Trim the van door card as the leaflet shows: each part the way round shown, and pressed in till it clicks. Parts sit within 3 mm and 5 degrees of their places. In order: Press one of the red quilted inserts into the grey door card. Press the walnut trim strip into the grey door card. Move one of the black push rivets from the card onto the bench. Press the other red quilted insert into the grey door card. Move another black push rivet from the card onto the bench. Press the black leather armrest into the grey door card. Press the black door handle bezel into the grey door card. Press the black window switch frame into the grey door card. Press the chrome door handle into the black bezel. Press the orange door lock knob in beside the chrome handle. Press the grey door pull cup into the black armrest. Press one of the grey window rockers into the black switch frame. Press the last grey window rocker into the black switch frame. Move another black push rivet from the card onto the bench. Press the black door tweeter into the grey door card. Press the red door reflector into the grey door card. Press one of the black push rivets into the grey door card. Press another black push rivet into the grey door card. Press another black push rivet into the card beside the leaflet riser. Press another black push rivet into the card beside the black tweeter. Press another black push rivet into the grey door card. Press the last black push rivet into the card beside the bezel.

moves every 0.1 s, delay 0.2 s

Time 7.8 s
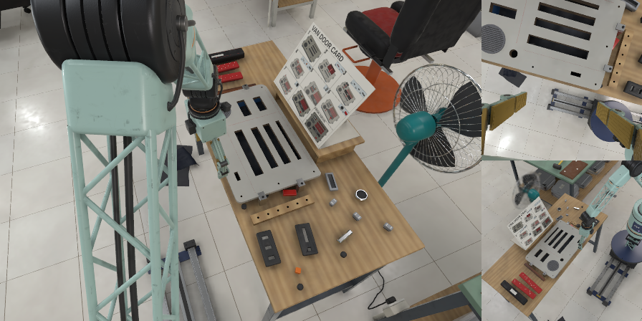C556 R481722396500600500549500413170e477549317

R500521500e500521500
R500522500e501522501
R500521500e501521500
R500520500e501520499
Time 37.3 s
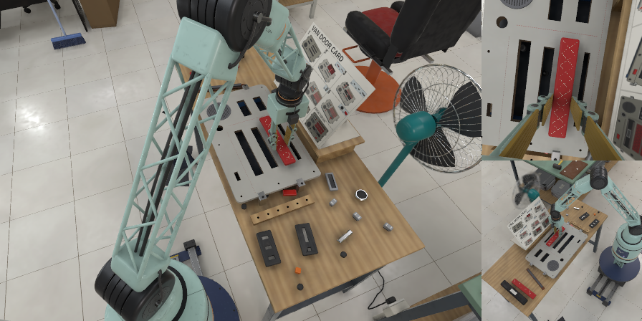C556 R546740430500600500593500537047e501568365

hold
R501502500
R501504500501501500500
R501505500
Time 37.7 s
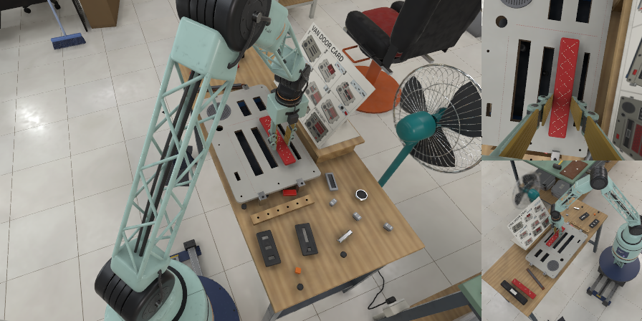C556 R546740430500600500593500538047e501568366

R500505500
R500505500
R500505500
R501505500500500500500
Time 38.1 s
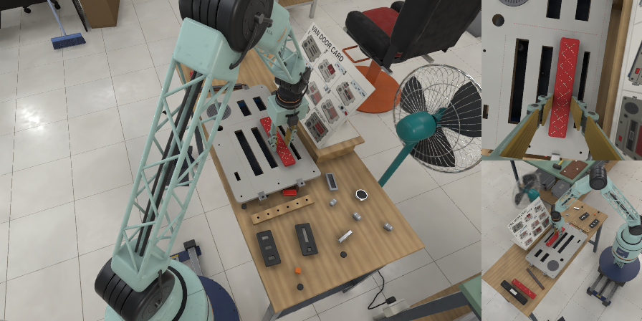C556 R546743430500600501593500537047e502569366

R501506501
R500504501
R500499500
R501499500
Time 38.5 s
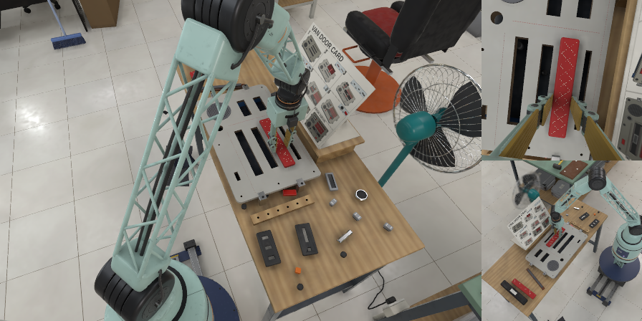C556 R546744430500600500593500537047e502570367

hold
hold
hold
hold
R501500500
R501501500
hold
hold
R500500500500500500500
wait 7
R500500500500500500515
R500500500500500500513
hold
hold
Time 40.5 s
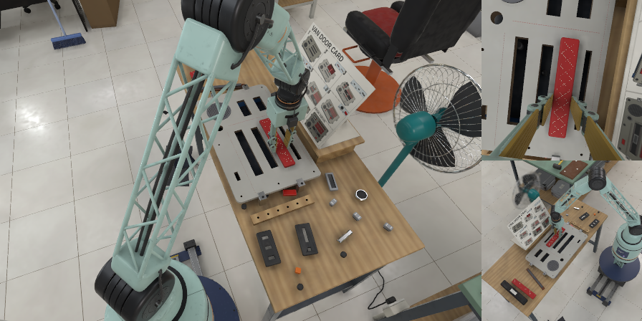C556 R546744430500600500593500537048e502570367

R500497500
R499486501501500500500
R495476505500499500484
R482476517495495498500
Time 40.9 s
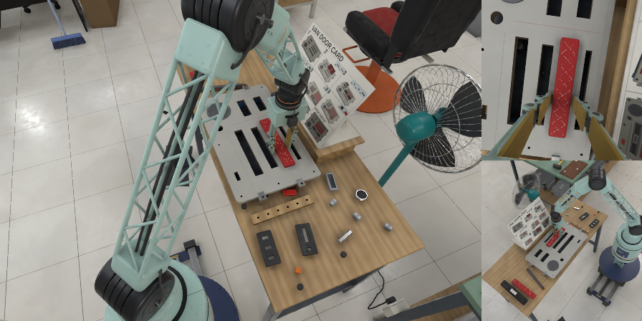C556 R546743430500600500593500537060e501569366

R470484531490491496500
R462492538487488493500
R461497539486486492500
R461501539485485491500
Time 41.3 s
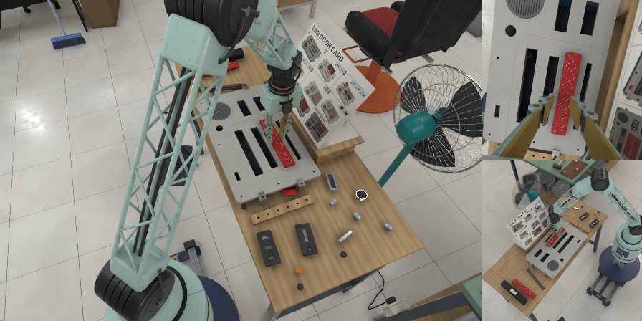C556 R537734439504600492589500545044e490569373

R462501538485485490500
R461502538486484488500
R461502539486482487500
R460501540486482485500
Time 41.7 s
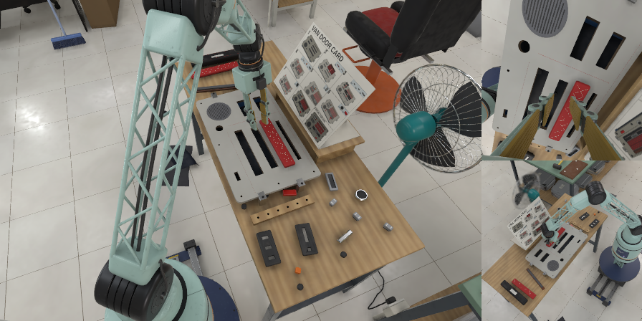C556 R521733455522594474577500564044e474580393

R460501540487482484500
R460501540488481482500
R461502540489480481500
R460501540490480480500
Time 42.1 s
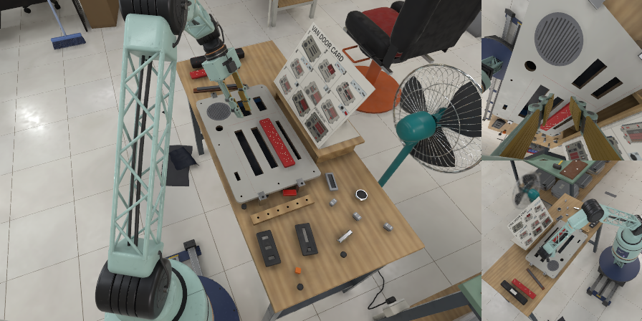C556 R504733472548581466557501582044e452595410

R460501540492481479500
R460501540494481479500
R460501540495480479500
R460500540496480479500
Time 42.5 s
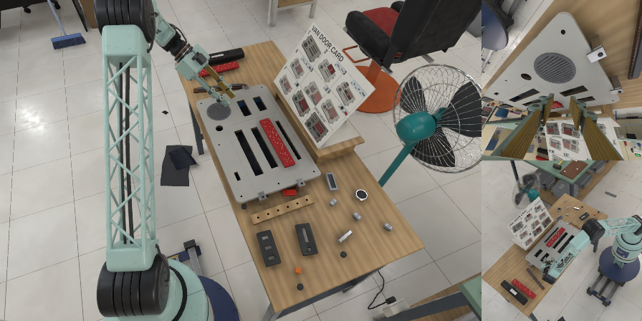C556 R487733489576559473533501594044e429611422

R459501540497481479500
R460503540499482480500
R460507540500483481500
R461513539501484482500
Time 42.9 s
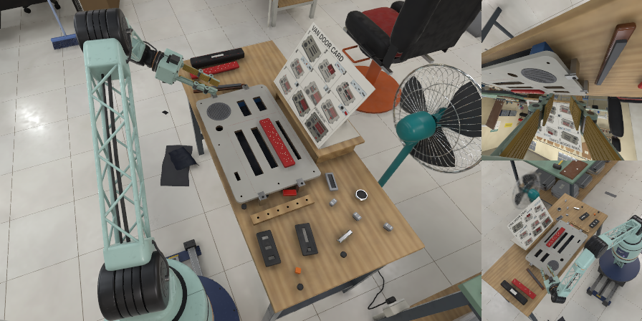C556 R470733506594534492508500600044e409628427

R463520537501485484500
R472527528501489488500
R482532518501493493500
R491529509501495496500
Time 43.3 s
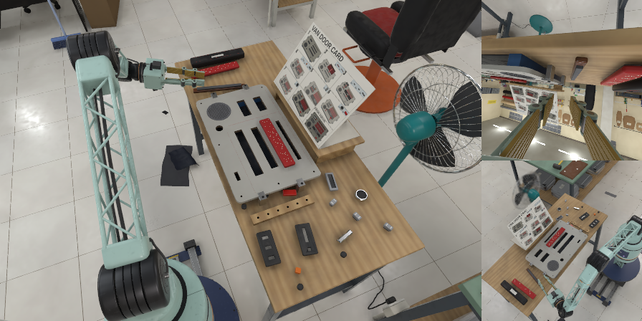C556 R454739522599513510489500599044e396649432

R496521503
R499512501
R500505500
hold
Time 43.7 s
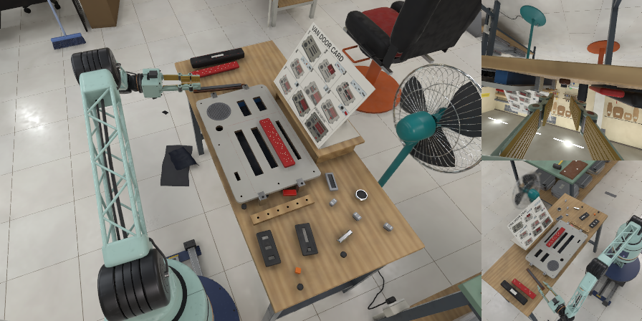C556 R450749526599507515485500599044e394659435

hold
R499505500
R499511500
R499514500
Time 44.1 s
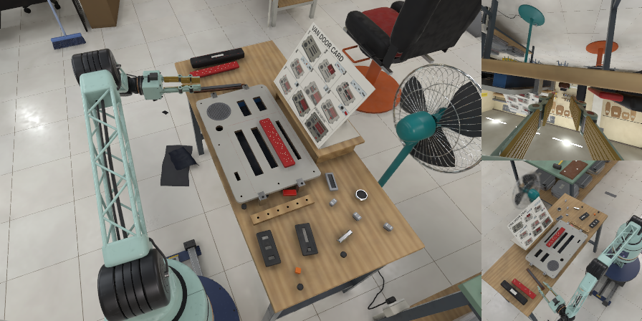C556 R450750525598508516484500599044e394659435

R500513500
R500510500
R500508500
R500505500
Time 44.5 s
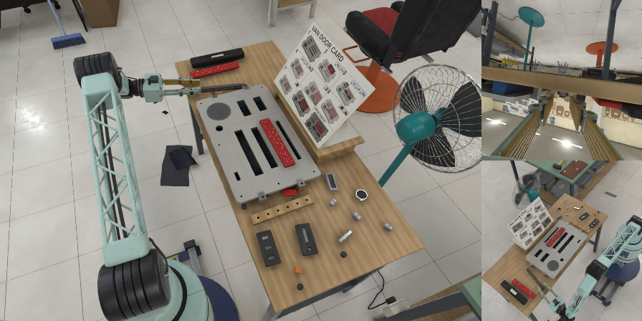C556 R450756526599508515485500599044e393664436

R500504501
hold
R500501500
R500500499500500500466
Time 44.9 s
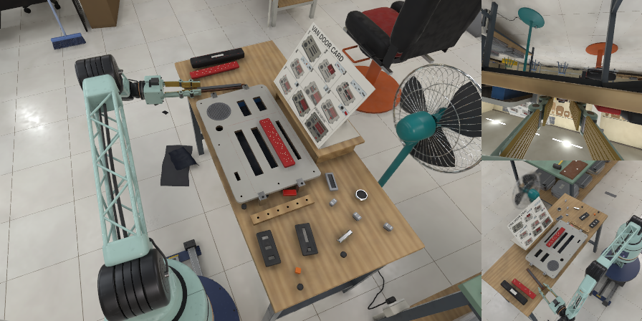C556 R450758526599508515485500599044e393665436

hold
hold
hold
hold
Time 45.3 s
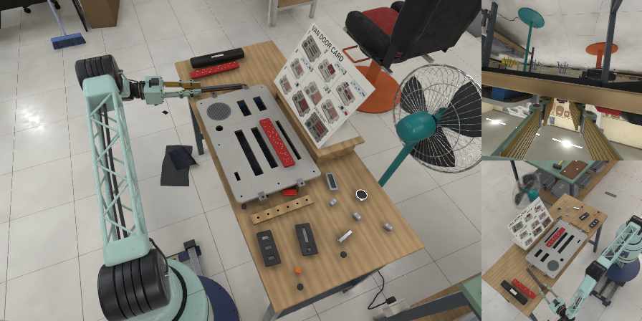C556 R450758525599508515484500599030e393665436

hold
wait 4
R499487500
R497473497
R490464486500499501500
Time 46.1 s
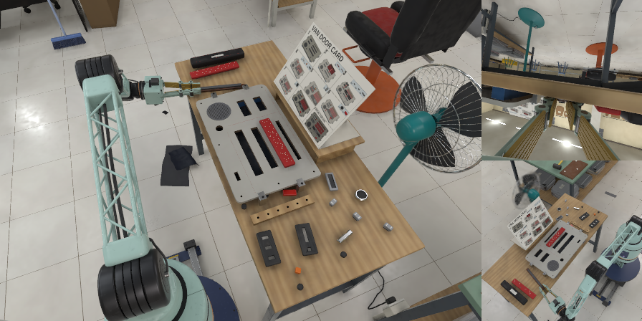C556 R450756526599507516484500599025e393664435

R481464476500498501500
R473471466500497500500
R468481461500497500500
R466490458500497500500
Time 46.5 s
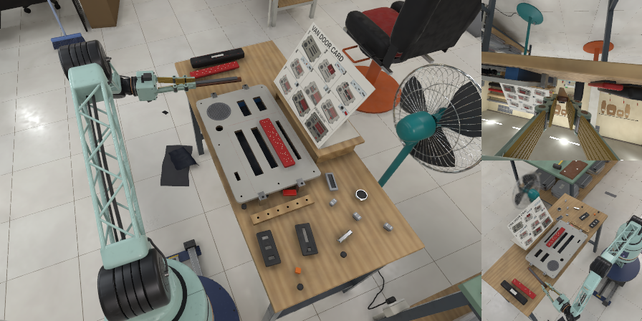C556 R443742516597508522478500598025e388644428

R466495458499498500500
R466498457499498500500
R465499457500497500500
R465500457500496500500
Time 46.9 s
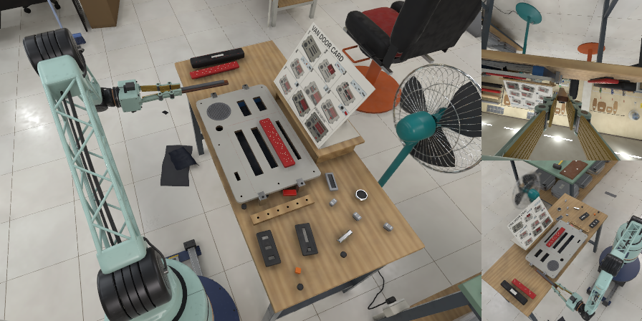C556 R428739497595508531469500595025e376631416

R466500457500496499500
R466501457500497500500
R466501458499497500500
R465503457499497500500
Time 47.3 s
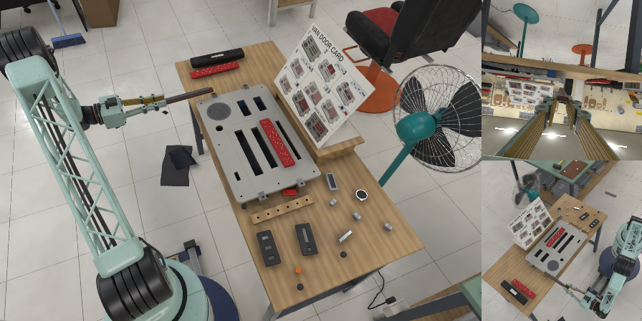C556 R413739479591507541459499591025e363624405

R467508459500497500500
R472516466500499500500
R480523475500500500500
R490524487
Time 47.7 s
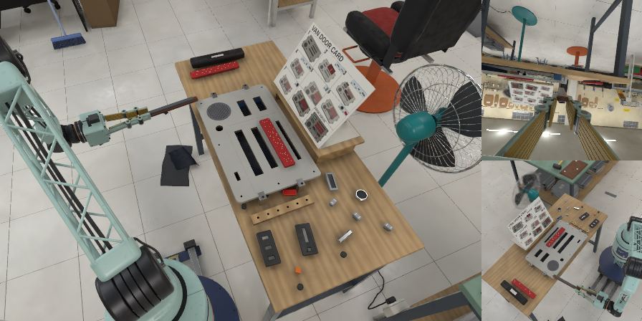C556 R400742461588508548452499588025e350623394

R496519496
R500512500
hold
hold
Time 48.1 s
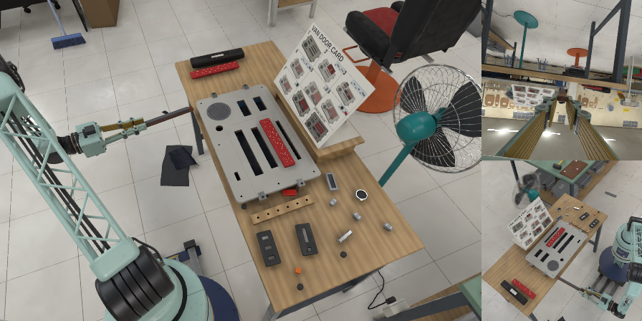C556 R397750458588507546454500589025e345630394

hold
B497500500
B487500500
R500499500500500499500 B474500500
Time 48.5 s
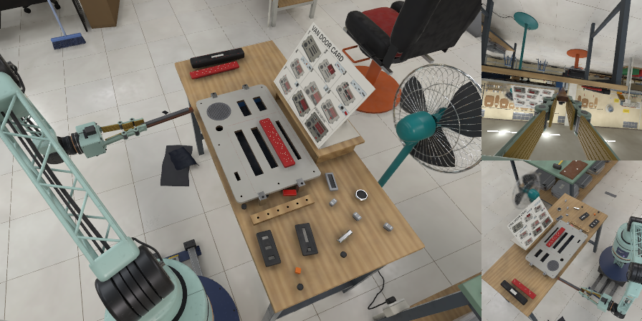C556 R397750458588508547453500588025e345630394

R501499499 B461500500
B452500500
B445500500
B443500500
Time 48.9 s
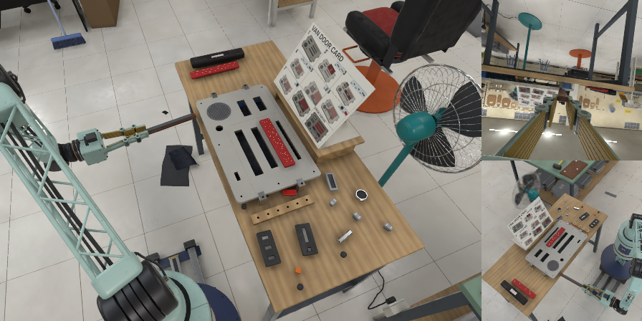C556 R403750443588507546454500589025e351630380

B444500499
B449500499
B457500500
B468500500
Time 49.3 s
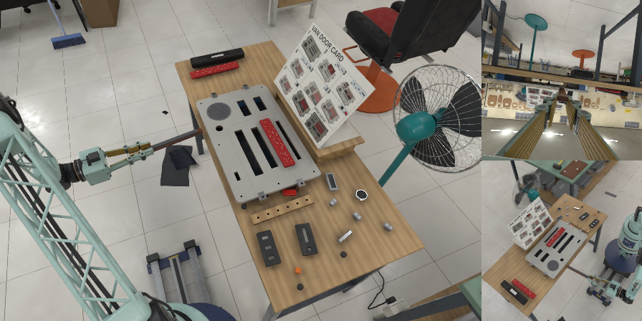C556 R412750421588507547453500588025e360630357

B481500500
hold
hold
hold
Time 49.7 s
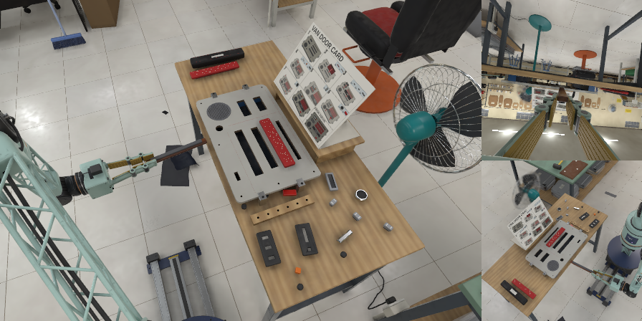C556 R416750412588507547453500588025e364630348

hold
hold
hold
R500506498
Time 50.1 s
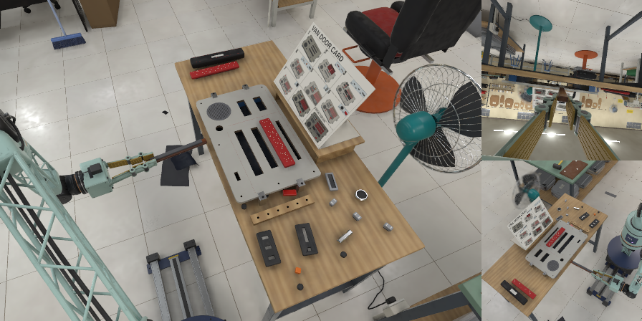C556 R416750412588507546453500588025e363630349

R500512496
R500513497
R501510499
R500506500
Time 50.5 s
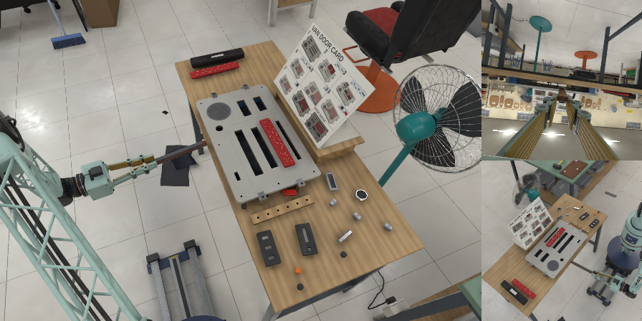C556 R416754411588507547453500588025e362634349

hold
hold
hold
hold
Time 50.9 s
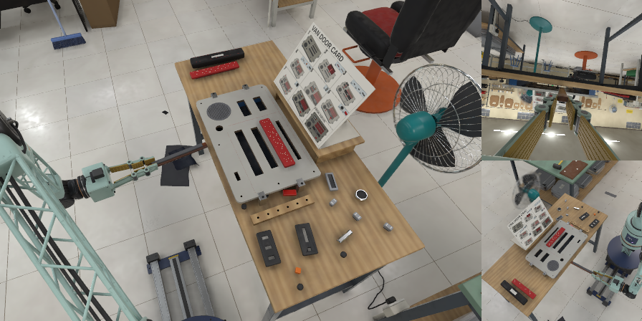C556 R416755411588507547453500588025e362635350

hold
R500500501
hold
hold
R500499500
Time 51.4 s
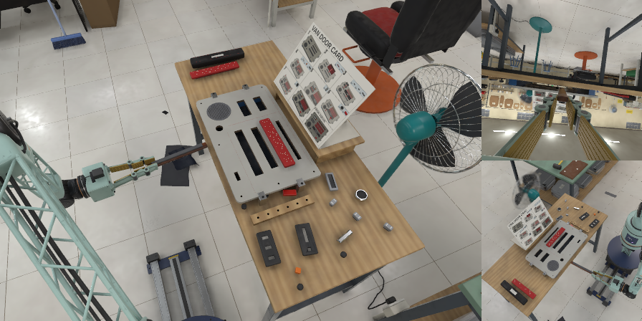C556 R416755411588507546453500588025e362635350

hold
hold
R510500506
R521500511
R529501514
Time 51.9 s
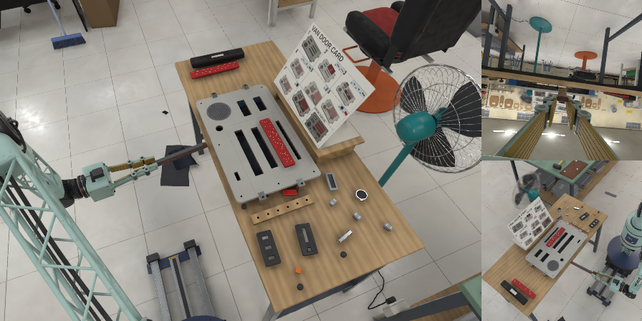C556 R416755412588507547453500588025e363635351

R529500515500499500500
R531500516
R530500516
R530501516
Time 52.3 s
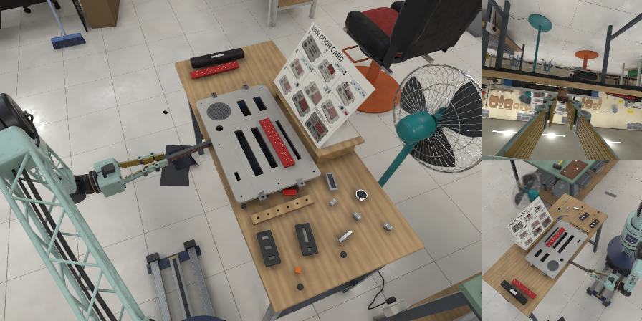C556 R428755418588507547453500588025e372634358

R531501515
R530500515
R529500515
R524500513
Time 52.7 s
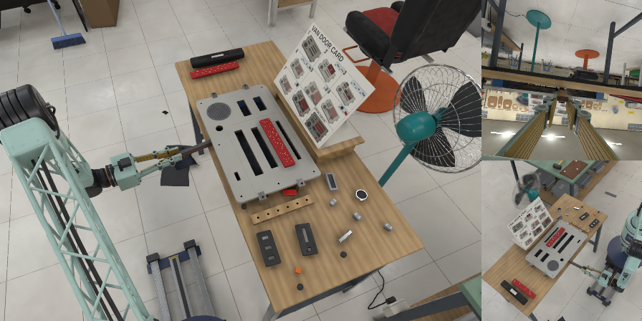C556 R442756425588508546453500588025e383634365

R519500509
R512500499
R509500490
R507500486
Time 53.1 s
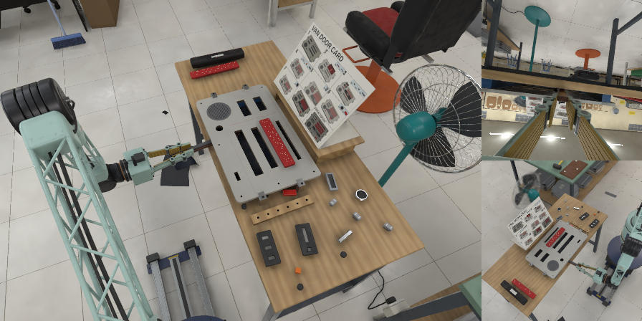C556 R452756430588508547453500588025e390634369

R507500486
R507500487
R507500487
R507500487
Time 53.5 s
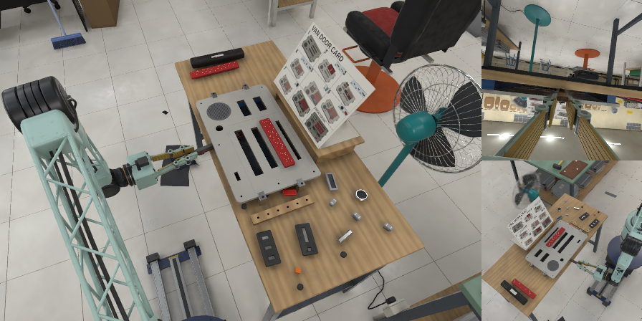C556 R455756424587508548452500588025e390632369

R507500487
R507500487
R507500486
R507500486
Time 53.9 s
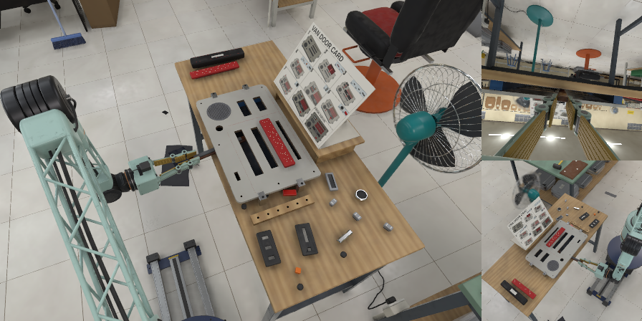C556 R458756419588508548452500588025e390632368

R507500487
R507500487
R507500486
R507500487
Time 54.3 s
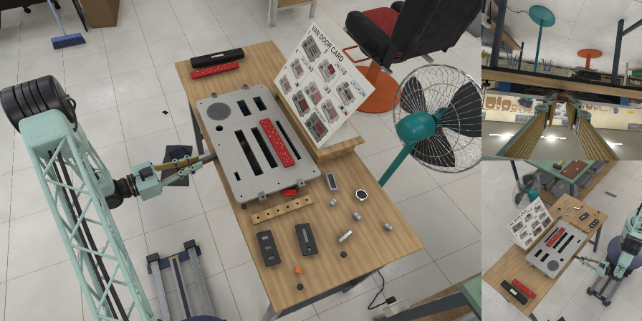C556 R461756413588508548452500588025e390631368

R507500487
R507500487
R507500487
R507500487
